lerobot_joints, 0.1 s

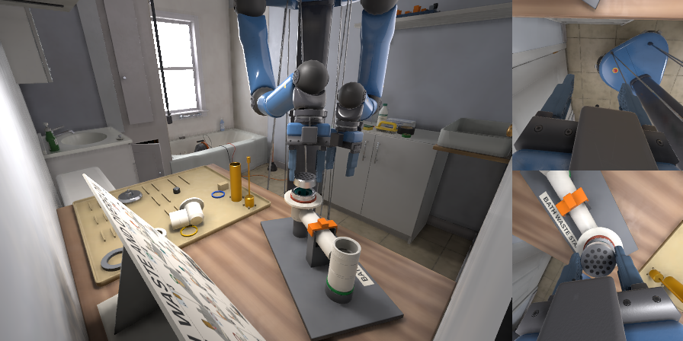R joints -35 22 90 -6 -99 22, 529 71 1030, 25 5 -97, 19 -98 0, 52. L joints -15 -22 130 0 -101 -25, 308 155 970, 12 -3 -99, -64 -77 -5, 70. Torso joints 816. Base. Camera 1064 120 1268, -88 -28 -39, -30 95 -1
{"right_j1.pos": -35.1, "right_j2.pos": 22.3, "right_j3.pos": 90.2, "right_j4.pos": -6.3, "right_j5.pos": -98.8, "right_j6.pos": 22.2, "right_grip.pos": 55, "left_j1.pos": -15.2, "left_j2.pos": -22.4, "left_j3.pos": 130.3, "left_j4.pos": -0.2, "left_j5.pos": -101.1, "left_j6.pos": -24.9, "left_grip.pos": 74, "t1.pos": 815.6, "forward.pos": 0.0, "left.pos": 0.0, "turn_left.pos": 0.0}

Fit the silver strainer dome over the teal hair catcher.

{"right_j1.pos": -35.1, "right_j2.pos": 22.0, "right_j3.pos": 89.2, "right_j4.pos": -6.2, "right_j5.pos": -97.3, "right_j6.pos": 22.2, "right_grip.pos": 45, "left_j1.pos": -15.1, "left_j2.pos": -22.5, "left_j3.pos": 130.3, "left_j4.pos": -0.2, "left_j5.pos": -101.0, "left_j6.pos": -24.9, "left_grip.pos": 74, "t1.pos": 815.6, "forward.pos": 0.0, "left.pos": -0.1, "turn_left.pos": 0.0}
